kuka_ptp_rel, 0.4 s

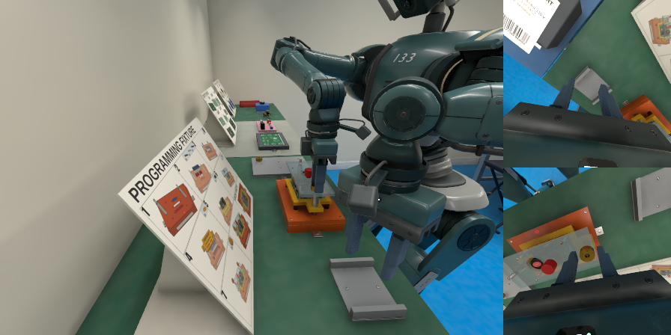R joints 103 -9 -104 95 -78 73 108, 312 125 126, 0 0 -100, 12 99 0, 37. L joints 105 92 -105 128 -91 90 -114, 314 382 142, 0 0 -100, 51 -86 0, 45. Torso joints 377. Base. Camera 487 633 400, -3 -91 -41, -100 4 -2

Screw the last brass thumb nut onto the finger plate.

R: PTP_REL {A1 2.51, A2 9.28, A3 3.33, A4 7.06, A5 1.48, A6 3.51, A7 -14.81}
R: GRIP(40.5)
L: PTP_REL {A1 0.01, A2 -0.06, A3 0.00, A4 -0.02, A5 0.01, A6 0.02, A7 0.04}
